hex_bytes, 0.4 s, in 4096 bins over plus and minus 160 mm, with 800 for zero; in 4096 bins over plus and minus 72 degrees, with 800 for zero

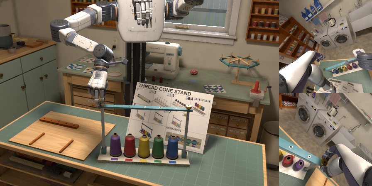R -158 548 1139, 0 100 0, -15 0 -99, 18, tips 15 30 124, 24 63 125, 6 62 126, -10 43 56, -22 41 51. L -1 205 1265, 0 100 0, -17 0 99, 96, tips 15 12 123, 21 -106 124, 4 -106 125, -13 -107 122, -28 -104 102. Base. Camera 840, 1 40 92, 100 -2 0

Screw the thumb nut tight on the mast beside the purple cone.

7F77FD7F8802809D39F7E800800800800800800800800800800800800800800800800800800800800800000800800800800800800800800800800800800800800800800800800
